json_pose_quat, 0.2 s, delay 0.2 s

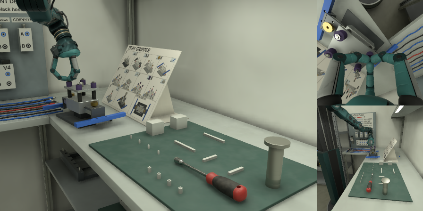R 217 484 150, 0 0 -100, -55 84 0, 5, tips 0 -11 136, 9 5 137, -10 6 137. Base. Camera 197 -730 361, 29 92 -26, 95 -30 0
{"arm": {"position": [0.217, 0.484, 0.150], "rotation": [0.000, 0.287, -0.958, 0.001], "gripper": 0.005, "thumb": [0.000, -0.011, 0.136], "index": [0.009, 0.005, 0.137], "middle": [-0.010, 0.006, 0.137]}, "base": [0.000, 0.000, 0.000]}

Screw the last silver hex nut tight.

{"arm": {"position": [0.218, 0.483, 0.148], "rotation": [0.003, 0.557, -0.830, -0.003], "gripper": 0.012, "thumb": [0.000, -0.014, 0.136], "index": [0.011, 0.006, 0.137], "middle": [-0.012, 0.007, 0.137]}}
